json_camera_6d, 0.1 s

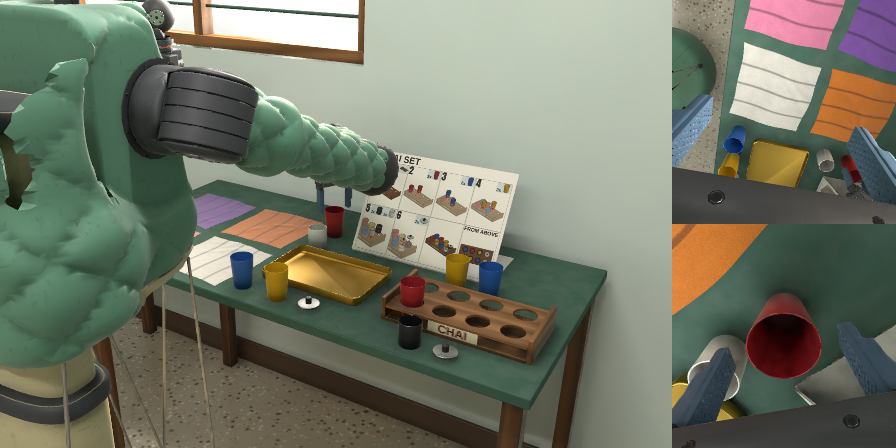R -4 -54 2064, -1 93 38, 84 -20 50, 84. L -455 -337 1836, 0 92 39, 51 -33 79, 110. Base. Camera 1626, 1 -92 -39
{"right": {"position": [-0.004, -0.054, 2.064], "rotation": [-0.541, -0.322, 0.777, 0.841, -0.201, 0.502], "gripper": 0.084}, "left": {"position": [-0.455, -0.337, 1.836], "rotation": [-0.858, -0.201, 0.473, 0.514, -0.333, 0.790], "gripper": 0.110}, "base": [0.000, 0.000, 0.000]}

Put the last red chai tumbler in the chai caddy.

{"right": {"position": [-0.004, -0.032, 2.074], "rotation": [-0.549, -0.329, 0.769, 0.836, -0.211, 0.507], "gripper": 0.084}, "left": {"position": [-0.455, -0.337, 1.836], "rotation": [-0.859, -0.201, 0.471, 0.512, -0.334, 0.791], "gripper": 0.110}, "base": [0.000, 0.000, 0.000]}
